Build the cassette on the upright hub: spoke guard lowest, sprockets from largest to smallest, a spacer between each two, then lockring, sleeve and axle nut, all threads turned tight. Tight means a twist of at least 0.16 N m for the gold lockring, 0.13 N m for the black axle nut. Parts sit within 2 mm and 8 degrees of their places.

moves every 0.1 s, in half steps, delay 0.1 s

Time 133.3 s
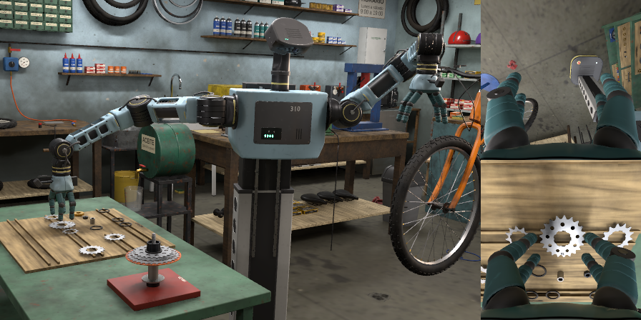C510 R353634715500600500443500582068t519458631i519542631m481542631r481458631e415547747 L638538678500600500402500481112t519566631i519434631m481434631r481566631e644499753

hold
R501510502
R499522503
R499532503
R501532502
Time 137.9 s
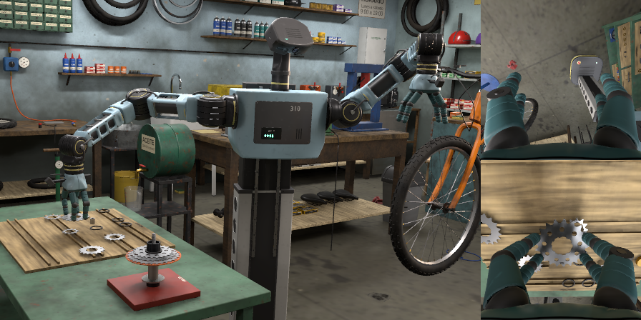C510 R374625688502600502443500582060t519463631i519538631m481539631r481463631e413541745 L638538678500600500402500481112t519566631i519434631m481434631r481566631e644498753

R553474433501500497500
R553476436e490500476
R553476433501500497500
R553474433501500497500
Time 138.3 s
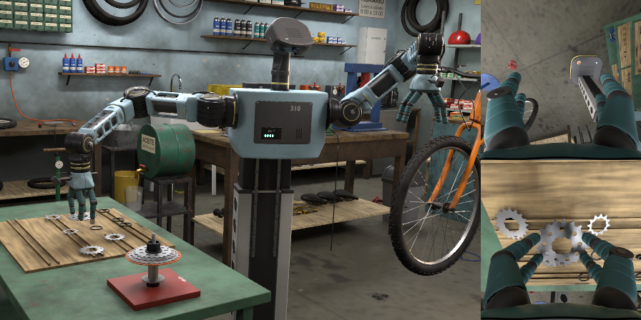C510 R383621677503600503443500582060t519463631i519538631m481539631r481463631e412540741 L638538678500600500402500481112t519566631i519434631m481434631r481566631e645498753

R553474433501500497500
R553474436501500497500
R553474436501500497500
R553474436501500497500e491508457
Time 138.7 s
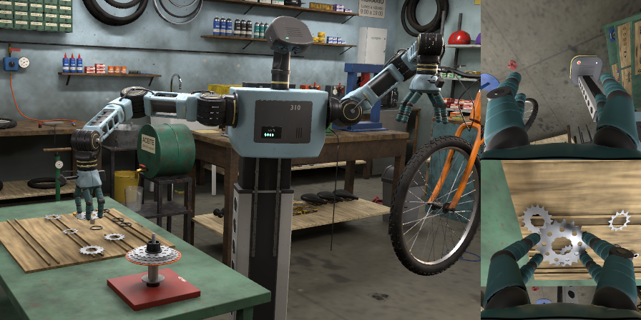C510 R390618667504600503443500582060t519463631i519538631m481539631r481463631e410539735 L638538678500600500402500481112t519566631i519434631m481434631r481566631e645498753

R553474433501500497500e491508454
R552474434e492510451
R554474435501500497500e493508449
R553474436
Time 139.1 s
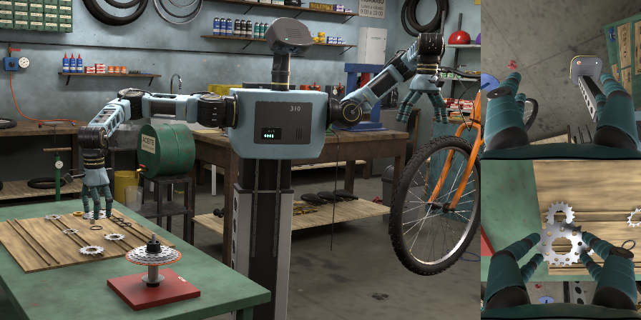C510 R400613654506600504444500583060t519463631i519538631m481539631r481463631e409541727 L638538678500600500402500481112t519566631i519434631m481434631r481566631e644498753

R553474436501500497500
R553474436
R553474436
R553474436501502497500
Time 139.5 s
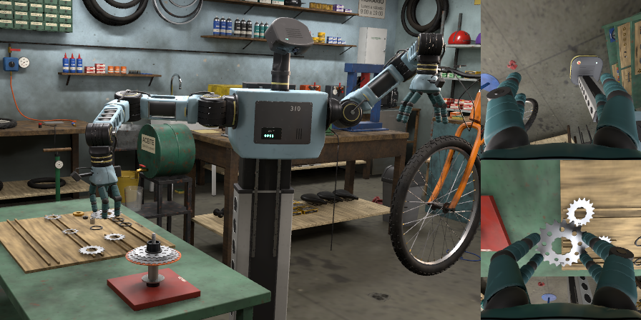C510 R408610645507600504444500583060t519463631i519538631m481539631r481463631e408541717 L638538678500600500402500481112t519566631i519434631m481434631r481566631e645498753

R553474436
R553474433
R553474436
R553474436499500498500
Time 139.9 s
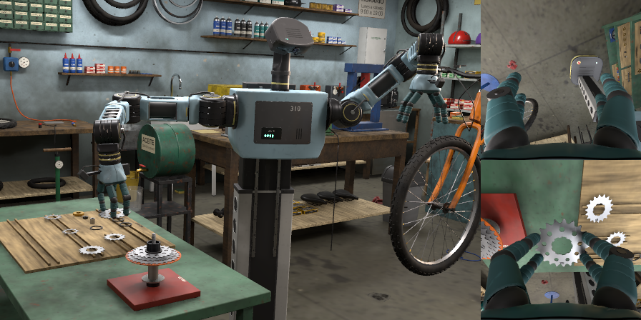C510 R416606633508600505444500583060t519463631i519538631m481539631r481463631e409542706 L638538678500600500402500481112t519566631i519434631m481434631r481566631e645498753

R553476436501500497500
R554476435
R554478435
R554482435
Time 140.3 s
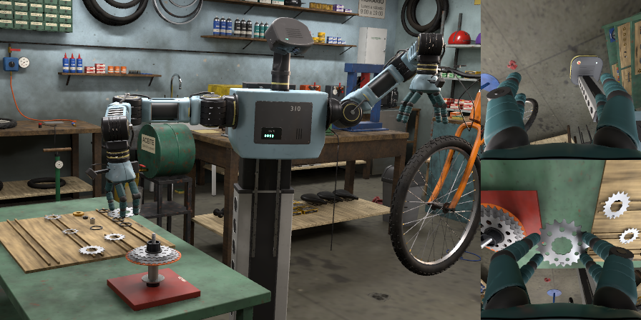C510 R425602622509599506444500583060t519463631i519538631m481539631r481463631e412543695 L638538678500600500402500481112t519566631i519434631m481434631r481566631e645498753

R553486433502500499500
R555490432
R555492432501500497500
R556494434e544498430
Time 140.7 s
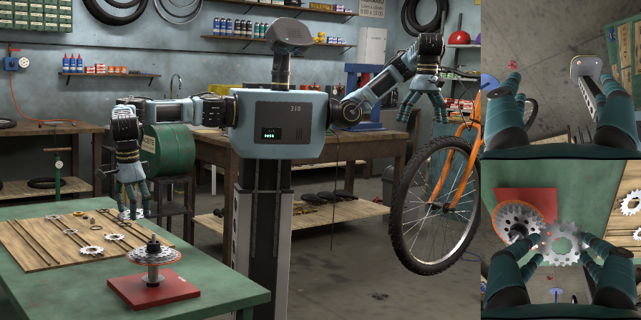C510 R434600610510599507444499583060t519463631i519538631m481539631r481463631e418544682 L639538678500600500402500481112t519566631i519434631m481434631r481566631e645499753

R554496435e550496431
R553498436
R549506441499500498500
R544518448
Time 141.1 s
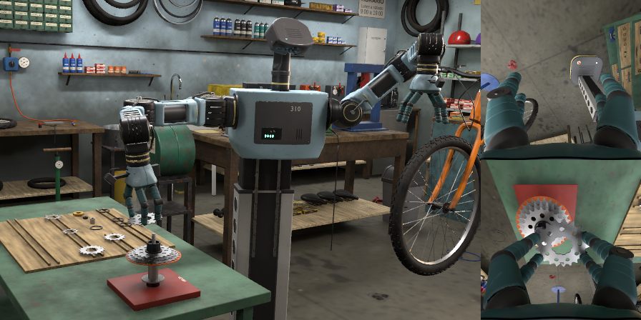C510 R443600599511599508444500583060t519463631i519538631m481539631r481463631e427543671 L639538678500600500402500481112t519566631i519434631m481434631r481566631e645499753

R533534462
R521546473
R511550487
R504544495
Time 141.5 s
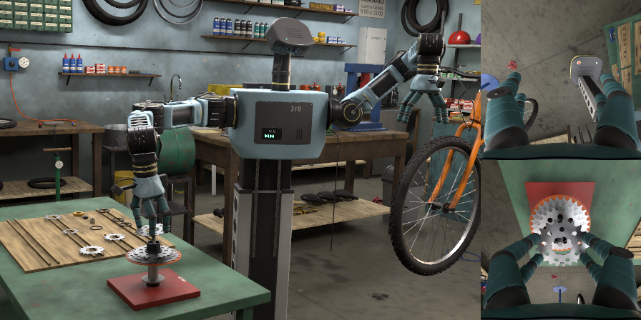C510 R448607593512599508444500583060t519463631i519538631m481539631r481463631e434546665 L639538678500600500402500481112t519566631i519434631m481434631r481566631e645499753

R501530502
R501514502500500500500
hold
hold
